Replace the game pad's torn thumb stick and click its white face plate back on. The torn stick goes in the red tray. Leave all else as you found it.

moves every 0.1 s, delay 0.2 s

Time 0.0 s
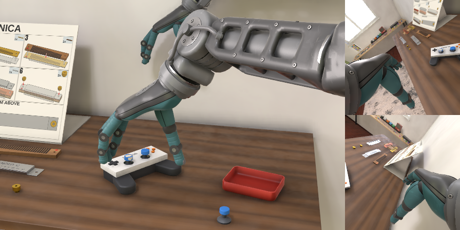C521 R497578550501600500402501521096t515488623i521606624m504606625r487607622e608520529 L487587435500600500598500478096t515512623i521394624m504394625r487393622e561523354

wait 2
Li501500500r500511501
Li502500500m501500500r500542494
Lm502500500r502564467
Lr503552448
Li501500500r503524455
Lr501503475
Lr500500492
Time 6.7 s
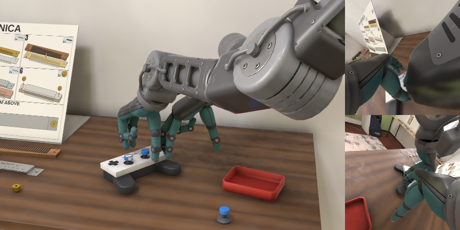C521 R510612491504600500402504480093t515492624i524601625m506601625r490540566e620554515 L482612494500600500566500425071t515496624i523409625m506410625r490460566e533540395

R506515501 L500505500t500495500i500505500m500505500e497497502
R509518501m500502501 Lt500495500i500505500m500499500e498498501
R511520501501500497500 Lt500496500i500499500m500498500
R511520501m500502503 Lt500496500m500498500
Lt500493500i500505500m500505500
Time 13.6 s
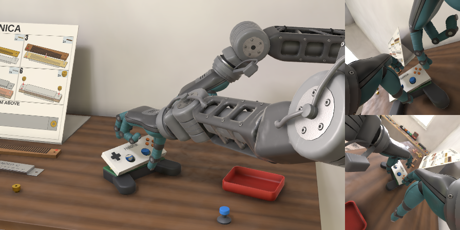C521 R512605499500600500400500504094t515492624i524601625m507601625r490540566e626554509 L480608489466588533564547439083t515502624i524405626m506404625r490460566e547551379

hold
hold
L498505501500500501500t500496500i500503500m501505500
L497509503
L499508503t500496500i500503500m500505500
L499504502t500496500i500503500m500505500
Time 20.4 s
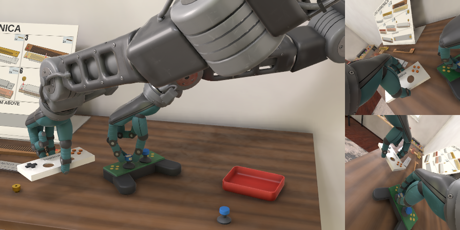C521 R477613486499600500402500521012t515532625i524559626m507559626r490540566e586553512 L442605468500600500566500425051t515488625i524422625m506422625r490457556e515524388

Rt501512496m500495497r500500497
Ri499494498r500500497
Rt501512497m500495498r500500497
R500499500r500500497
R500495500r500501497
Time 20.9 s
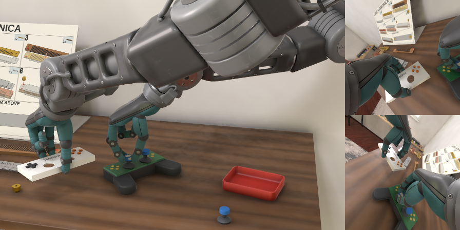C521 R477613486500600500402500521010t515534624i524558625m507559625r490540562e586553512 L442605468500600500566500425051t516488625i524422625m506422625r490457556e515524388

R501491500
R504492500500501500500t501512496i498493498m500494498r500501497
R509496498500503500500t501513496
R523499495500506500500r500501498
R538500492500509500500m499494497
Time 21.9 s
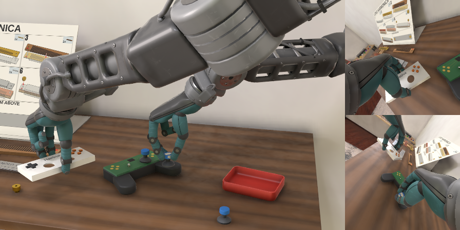C521 R501610482500600500408500540009t515535624i524558625m506559625r490543556e604556510 L442605468500600500566500425051t516488625i524422625m506422625r490457556e515524388

R553501490500513499500e543494488 L500500499
R553500490501513500500e542492489
R551501490501512500500
R541504492500509499500
R529508494500507499500
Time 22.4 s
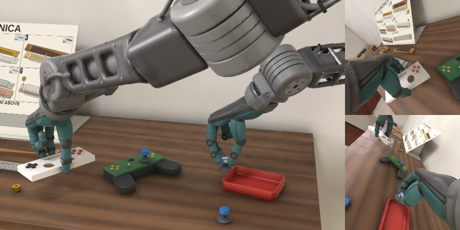C521 R529610476499600500420500561009t515535624i524558625m506559625r490543556e628554504 L443605468500600500566500425051t516488625i524422625m506422625r490457556e515524388

R516514497
R507519498500502500500
R501517500 Lt504449481i497528493
R499511500
hold
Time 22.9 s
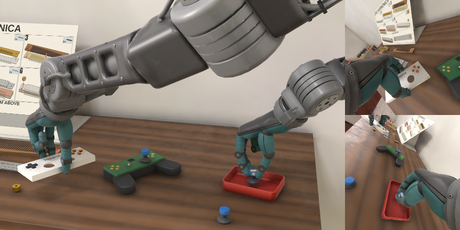C521 R541616474500600500426500568009t515535624i524558625m506559625r490543556e638551501 L443605468500600500566500425051t516488625i524422625m506422625r490457556e515524388

hold
hold
R501502500t501512496i499494498m500495498
Rt500504499i500498499m500498499
Rt500499500i500501500m500501500
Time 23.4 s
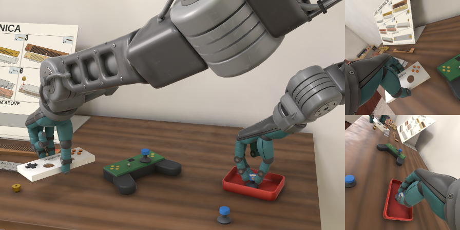C521 R540618474500600500426500568009t515534624i524558625m506559625r490543556e638551501 L443605468500600500566500425051t515488625i524422625m506422625r490457556e515524388

R500502500t500497500i500503500m500503500
Rt500495500i500505500m500505500
R500500500t500486500i500515500m500514500r500498504
R500493500t500488500r500499505
R500487499500499500500t500492500i499509500m500508500r500499505
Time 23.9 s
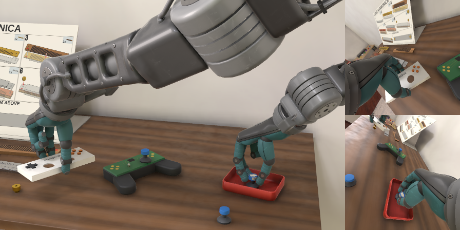C521 R541618474500600500426500568018t515530624i524562625m506563625r490543556e638551501 L443605468500600500566500425051t515488625i524422625m506422625r490457556e515524388

R497483494500497500500t500498500r500499506
R492482487500493500500r500499505
R485487475500488500500r500499504e480507508
R480494466500483500500e468510513
R477499463500481500500e467509506
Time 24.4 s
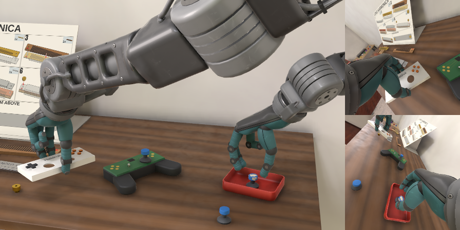C521 R538611470500600500422500562039t515520624i523574625m506574625r490541564e638551500 L443605468500600500566500425051t515488625i524422625m506422625r490457556e515524388

R477500461500480500500e466508503
R478500460499481500500e463507504
R479500465499482500500e466506501
R485499474499487500500e478503497 Lt503449481
R492500484500492500500
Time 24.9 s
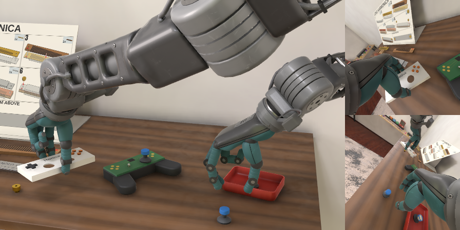C521 R527610450500600500405500532039t515520624i523574625m506574625r490540566e620556504 L443605468500600500566500425051t515488625i524422625m506422625r490457556e515524388

R497503493500496500500
R498505498
R499504500
hold
hold
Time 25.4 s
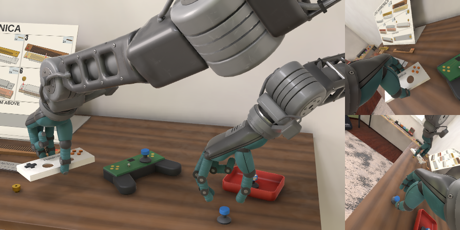C521 R523612444500600500402500521039t515520624i523574625m506574625r490540566e613557503 L443605468500600500566500425051t513488624i524422625m506422625r490457556e515524388

hold
Lt506449480
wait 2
R501506501t500505500i500496500m500496500
R501513502
R501516501t500505500i500496500m500496500 Lt507449481
R500514500t500504500i500496500m501496500
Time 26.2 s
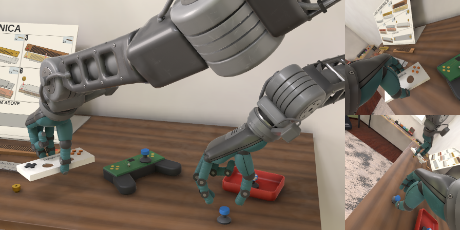C521 R523614444500600500402500521035t515522624i523572625m506572625r490540566e613557503 L443605468500600500566500425051t513488624i524422625m506422625r490457556e515524388

R500509499t500504500i500496500m501496500
R500505500t500504500i500496500m500496500
Rt500504500i500496500m500496500
Rt500504500i500496500m500496500
Rt500504500i500496500m500496500
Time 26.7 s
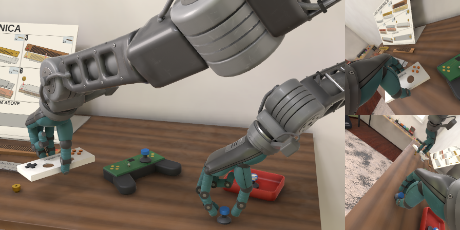C521 R524619444500600500402500521022t515528624i523566625m506566625r490540566e613557502 L443605468500600500566500425051t514488624i524422625m506422625r490457556e515524388

Rt500504500i500496500m500496500
Rt500504500i500496500m500496500
Rt500502500i500496500m500495500
Ri500499500m500499500
Rt501508498i500498499m500498499r500500499
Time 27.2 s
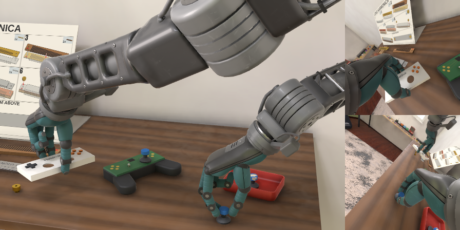C521 R524619444500600500402500521013t515533625i524560625m507560625r490540566e613557502 L443605468500600500566500425051t514488624i524422625m506422625r490457556e515524388

Rt501515495i499495498m499496497r500500497
Rt502518493i499493497m499493496
R500499500t501516494i499492497r500500497
R500494500i498491497m500491497r500500497
R498486502
R490477509m500492497r500500497
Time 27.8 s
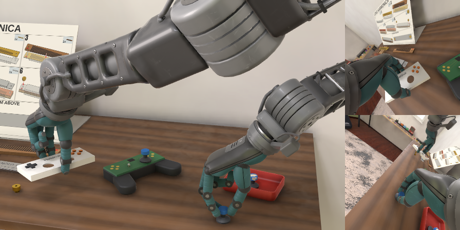C521 R524619444500600500402500521009t515536624i524560625m506560625r490540563e613557502 L443605468500600500566500425051t514488624i524422625m506422625r490457556e515524388

R481472517t502516495r500501497
R471477526e482499514
R463486533e477499517
R459494537r500501498e475498516
R459498536e475497514 Lt507448480
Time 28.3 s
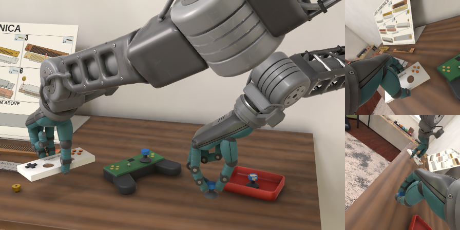C521 R516608451500600500402500521009t515535624i523560625m506559625r490541558e609557506 L443605468500600500566500425051t514488624i524422625m506422625r490457556e515524388

R460500536e475495514
R460500537
R459500537
R460500536
R465499531
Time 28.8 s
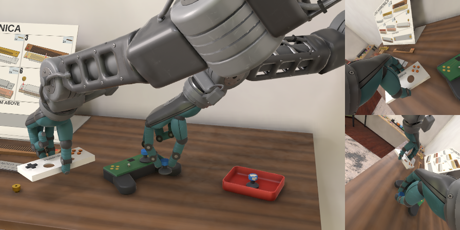C521 R494607471500600500402500521009t515535624i523560625m506559625r490542556e596555514 L443605468500600500566500425051t516488624i524422625m506422625r490457556e515524388

R472500525
R482501516
R491502508
R498504503
R500506500
